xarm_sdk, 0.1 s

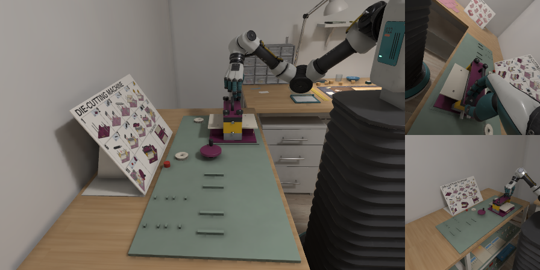R 471 -287 142, 0 0 -100, 19 98 0, 20, tips 15 29 125, 24 64 126, 7 65 126, -10 40 66, -21 39 59. Base. Camera 539 728 455, 8 -89 -44, -100 -7 -4
arm.set_servo_cartesian([471.0, -287.5, 141.9, 179.9, 0.0, 168.8])
arm.set_gripper_position(181)
arm.move_thumb(15.2, 29.0, 124.6)
arm.move_index(23.6, 64.0, 125.8)
arm.move_middle(6.7, 64.9, 125.9)
arm.move_ring(-9.8, 40.3, 66.0)
arm.move_little(-21.4, 39.2, 59.3)
base.move(0.0, 0.0, 0.0)

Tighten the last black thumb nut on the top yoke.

arm.set_servo_cartesian([471.4, -287.6, 141.2, 179.8, -0.1, 166.8])
arm.set_gripper_position(47)
arm.move_thumb(15.2, 36.0, 122.6)
arm.move_index(23.6, 60.0, 124.8)
arm.move_middle(5.7, 60.9, 123.9)
arm.move_ring(-9.9, 40.3, 65.8)
arm.move_little(-20.8, 38.8, 59.5)
base.move(-0.1, -0.2, 0.0)
